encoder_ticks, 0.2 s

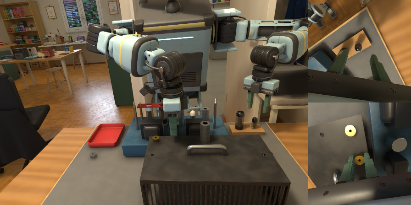R joints 125 5 -110 70 105 -76 -30, 562 -7 347, 0 0 -100, -100 -2 0, 21. L joints 108 77 -96 135 79 -82 13, 348 325 307, 0 0 -100, 71 70 0, 50. Torso joints 413. Base. Camera 1102 20 691, -90 -14 -41, -11 99 -9
3470,2109,799,2845,3246,1185,1707,21,3278,2920,959,3581,2949,1116,2201,50,413,0,0,2048

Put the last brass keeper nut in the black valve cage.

3443,2102,794,2824,3227,1204,1704,0,3278,2920,959,3582,2949,1116,2202,50,413,0,0,2048
